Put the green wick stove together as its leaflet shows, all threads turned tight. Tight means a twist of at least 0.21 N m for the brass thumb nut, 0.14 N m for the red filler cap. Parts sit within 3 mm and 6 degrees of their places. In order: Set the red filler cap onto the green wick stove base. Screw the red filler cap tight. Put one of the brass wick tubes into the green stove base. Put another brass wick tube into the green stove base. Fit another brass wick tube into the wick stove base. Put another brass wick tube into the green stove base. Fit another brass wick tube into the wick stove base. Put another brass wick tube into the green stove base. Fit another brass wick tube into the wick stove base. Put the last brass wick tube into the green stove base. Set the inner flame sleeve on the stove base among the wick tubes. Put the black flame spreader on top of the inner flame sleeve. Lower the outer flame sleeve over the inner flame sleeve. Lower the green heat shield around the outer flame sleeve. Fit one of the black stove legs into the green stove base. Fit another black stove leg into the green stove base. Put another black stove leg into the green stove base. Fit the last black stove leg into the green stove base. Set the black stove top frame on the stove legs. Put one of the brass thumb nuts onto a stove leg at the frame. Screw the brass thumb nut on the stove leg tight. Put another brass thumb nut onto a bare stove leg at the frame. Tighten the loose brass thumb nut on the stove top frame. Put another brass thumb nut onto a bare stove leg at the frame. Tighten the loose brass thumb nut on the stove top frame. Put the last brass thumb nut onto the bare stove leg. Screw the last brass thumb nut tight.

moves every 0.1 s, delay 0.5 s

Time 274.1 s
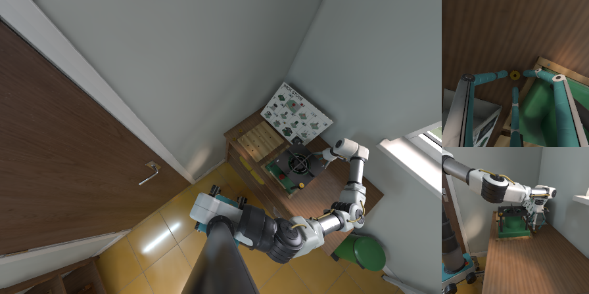C568 R668771333500600500414500449042t500472699i524514700m477513700e638688248

Rt500512500i489494500m510494500
Rt500501500i497498499m502499499
Rt500504498i493496497m507496497
Rt500509497i488493495m513493495
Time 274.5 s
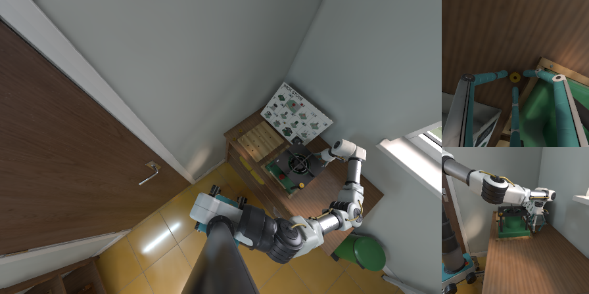C568 R668776333500600500414500449042t500473699i524514700m477513700e637689249

R499497500t500512497i485491495m515491495
R499487499i485492495
R499475499
R498457499i486493495m515491495
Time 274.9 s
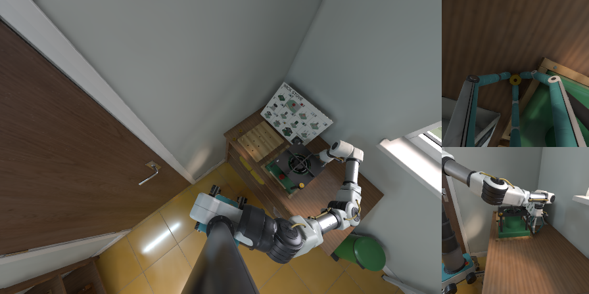C568 R668779333500600500414500449026t500480699i516509699m483510699e637691250

R498442498t500506498i491496497m510494497
R497432498
R496426496i490496497
R495425494t500507498i489495496m512493496
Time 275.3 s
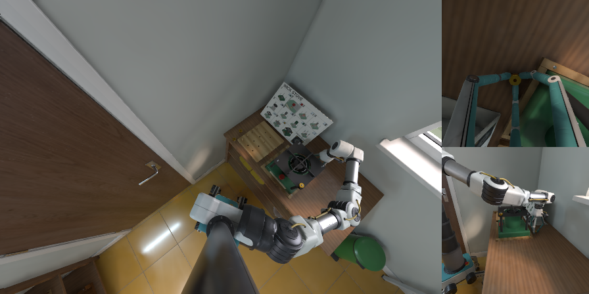C568 R668776333500600500414500449021t500482699i514507699m485509698e637690249

R494425491t500509497i487494495m514492495
R492427488t500510497i486494495m515491494
R491433486499497501500
R492448487499482500500
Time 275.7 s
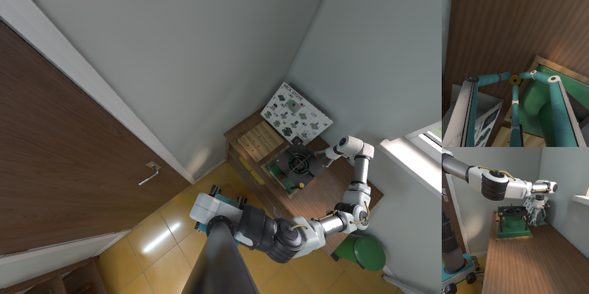C568 R668760333500600500414501449022t500482699i514508699m485509699e640685247

R493465490499465500500
R495478492500450500500
R495485494500441500500
R495487494500437501500
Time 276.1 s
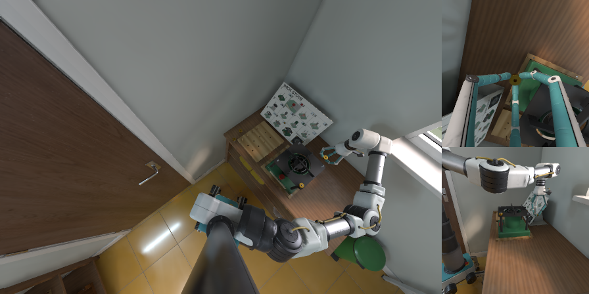C568 R666737330500600501414501449021t500482698i514508699m485509699e643677244

R495489494500436500500
R495489493500435500500
R495489493500435500500
R495490493500435500500
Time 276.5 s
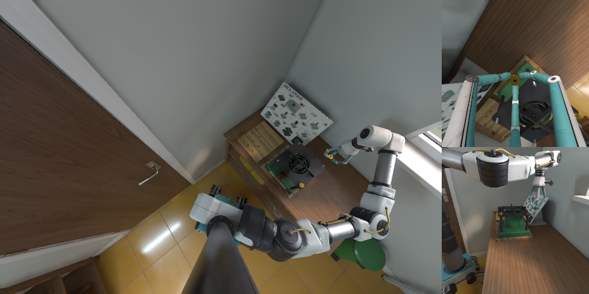C568 R665726327500600500439500421021t500482698i514508699m485509699e645671241

R495490493500435500500
R494491492500435500500
R494491491500435500500
R494493491500435500500
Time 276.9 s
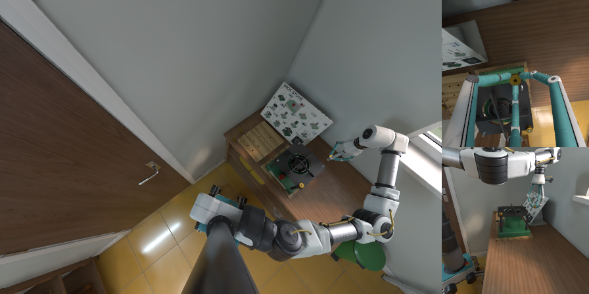C568 R664722325500600500505500400021t500482698i514508699m485509699e645669239

R494493491500435500500t500509498i485494495m516492494
R494494490500435500500
R493495490500435500500
R492496490500434500500
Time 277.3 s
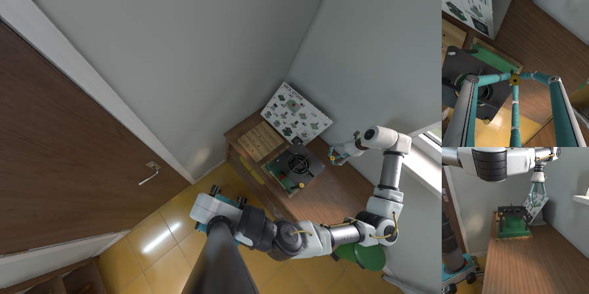C568 R662720322500600500576500434021t500482698i514508699m485509699e646666237

R493497490500435500500
R493498490500435500500
R493500490500438500500
R494505491500451500500
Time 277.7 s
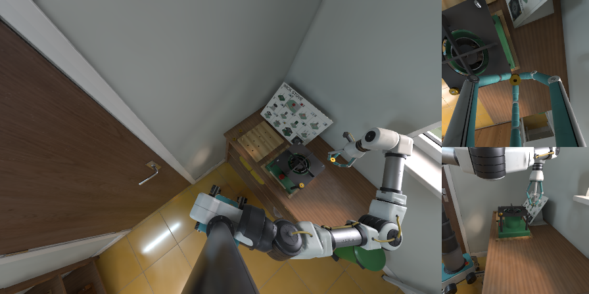C568 R661718320500600500600500500021t500482699i514508699m485509699e646665233

R495510493500468500500
R496510495
R497506497500493500500
Ri485495495m516491494
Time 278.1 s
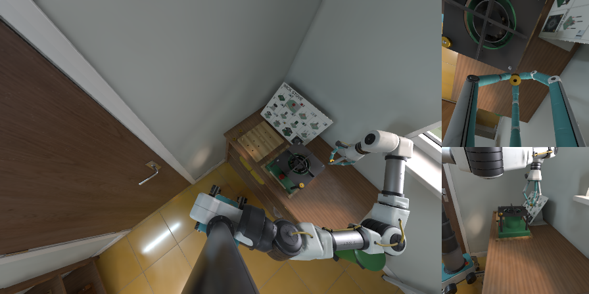C568 R659718317500600500581500559021t500482699i514508699m485509699e647664231

hold
hold
hold
R494503500
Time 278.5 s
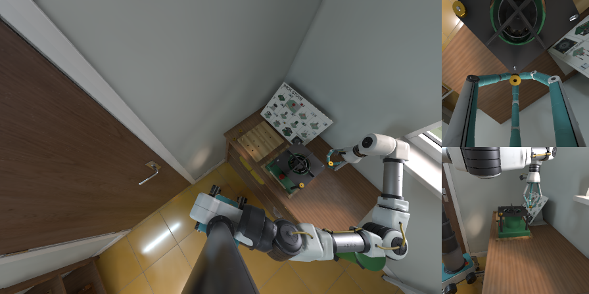C568 R658721315500600500555500584021t500482699i514508699m485509699e647664228

R490509500
R488515500
R490518500
R494517500
R496514500
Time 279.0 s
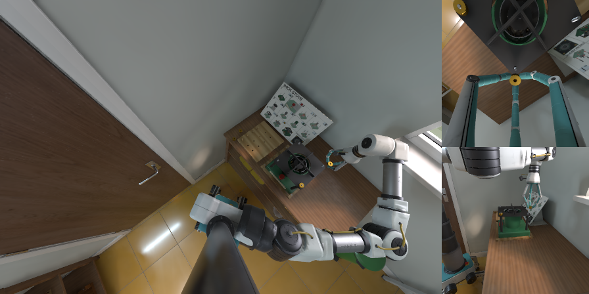C568 R658721315500600500554500584021t500482699i514508699m485509699e647664227

R498513500
R498513500
hold
R498505499
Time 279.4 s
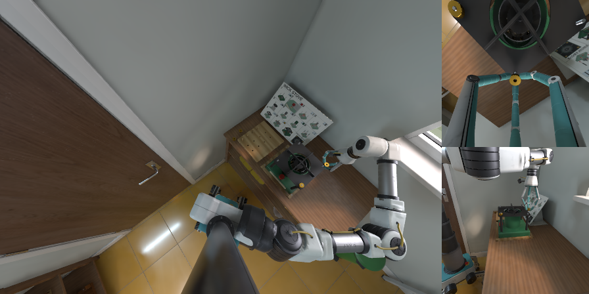C568 R655727315500600500554500584021t500482699i514508699m485509699e647665227

hold
hold
hold
hold
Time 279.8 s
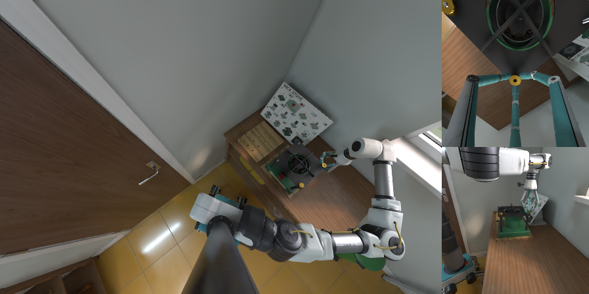C568 R655731315500600500554500584021t500482699i514508699m485509699e646666227

R499499500500524500500t500513495i478491491m523488490
R499499500500548500500t500515495i477490491m525487490
R499499500500567500500i476490490m525486489
R499499500500574500500
R500499500500577500500i475491490
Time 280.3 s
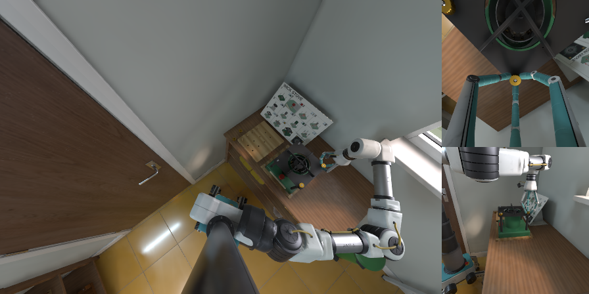C568 R655732315500600500554500584021t500483699i514509699m485509699e646666226

R500499500500578500500
R500499500500579500500
R500499499500579500500
R500499499500578500500
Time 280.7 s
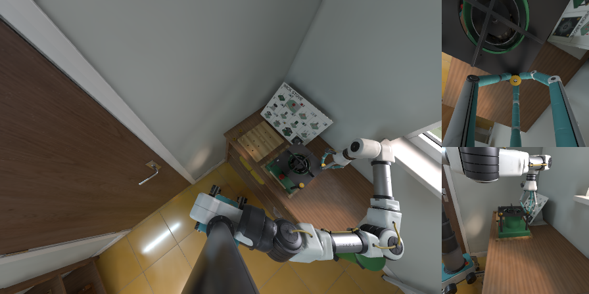C568 R655732315500600500592500540021t500483698i514508699m486510698e646667227

R500499499500578500500
R499499499500578500500
R499499499500578500500i475492491m524486490
R499499499500578500500
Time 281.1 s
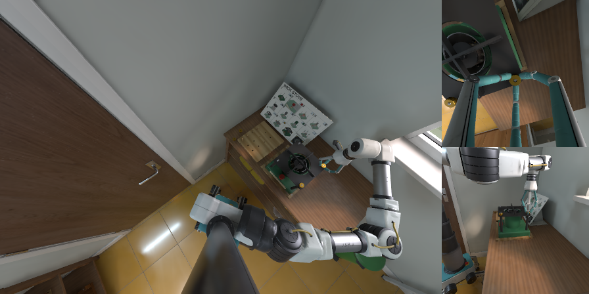C568 R656732315500600500590500456020t500483698i514508698m485510698e646668227

R499499499500578500500
R499499498500579500500
R499499498500579500500
R498499498500579500500
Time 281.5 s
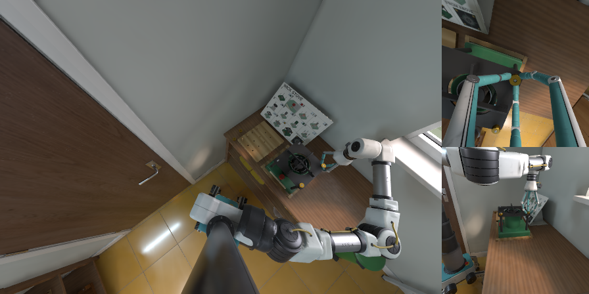C568 R656732315500600500536500407020t500483698i514508698m485510698e646669227

R498499499499578500500
R498499499499578500500
R498499499500578500500
R498499499500578500500
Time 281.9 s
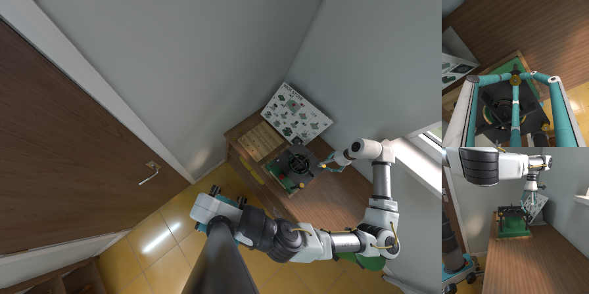C568 R656732315500600500443500418020t500483698i513508699m485510699e646670227

R498499499500578500500
R498499499500579500500
R498499500500579500500
R498499500500579500500
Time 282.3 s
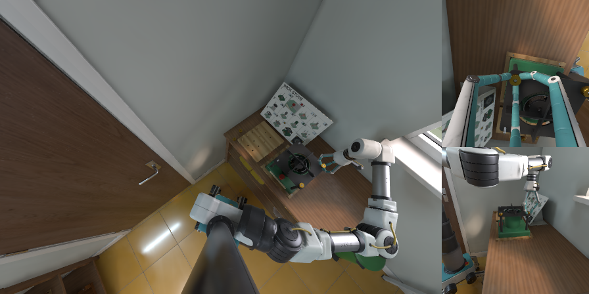C568 R656732315500600500401500489021t500484698i514509699m485510699e646671227

R498499500500574500500t500510497i481494493m518489492
R498499500500554500500t500503499i493498498m506496498
R499499500500531500500t500499500i501500500m499500500
Rt500499500i501501500m499501500
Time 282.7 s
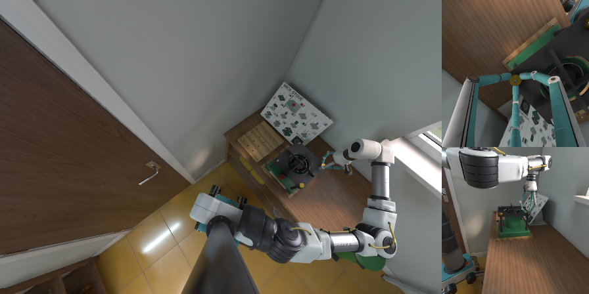C568 R655732315500600500420500560021t500484698i514509699m485510699e646672227

Rt500499500i501501500m499501500
Rt500498500i501502500m498501500
R498498500t500495500i504504500m496502500
Rt500495500i505503500
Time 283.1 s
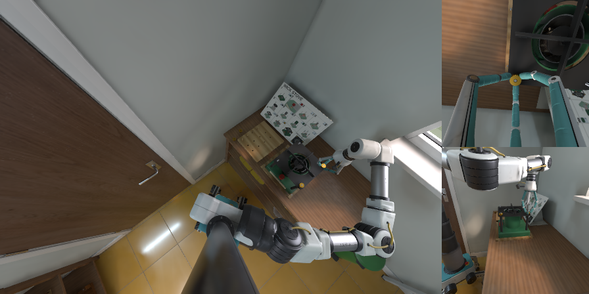C568 R655732315500600500481500598022t500483698i515509699m485510699e645673227

Rt500496501m497501500
R498498499m498500501
R498498499500496500500
R499499499500477500500
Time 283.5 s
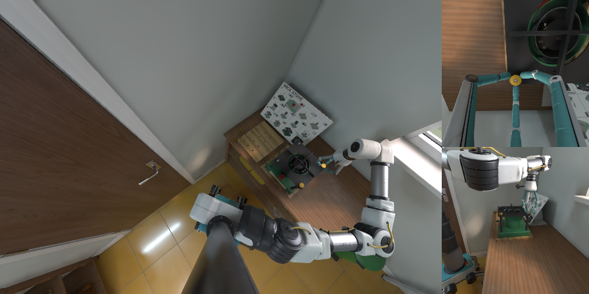C568 R655733315500600500488500599028t500480698i517510699m483512699e645673227

R499499499500454500500
R499499500500436500500
R499498500500428500500
R499498500500425500500
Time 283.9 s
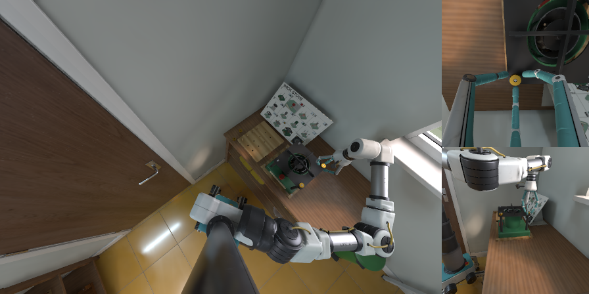C568 R655732315500600500487500599037t500475699i522513699m478513699e645673227

R499498500500424499500
R499499499500423499500
R498499499500423499500
R498498499500423500500
